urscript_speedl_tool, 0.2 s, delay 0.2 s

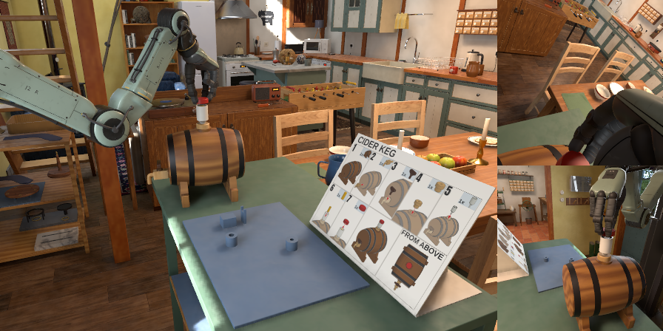R -156 226 1224, 0 100 1, 55 0 83, 37, tips 20 26 149, 31 82 150, 8 82 150, -13 52 67. Camera 569, 0 36 93, 100 1 0

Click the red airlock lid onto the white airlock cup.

speedl(in_tool([0.001, 0.001, 0.019, -0.02, 0.01, 0.00]), a=5)
rq_move(206)
set_thumb([0.000, 0.000, 0.000])
set_index([0.000, 0.000, 0.000])
set_middle([0.000, 0.000, 0.000])
set_ring([0.000, 0.000, 0.000])
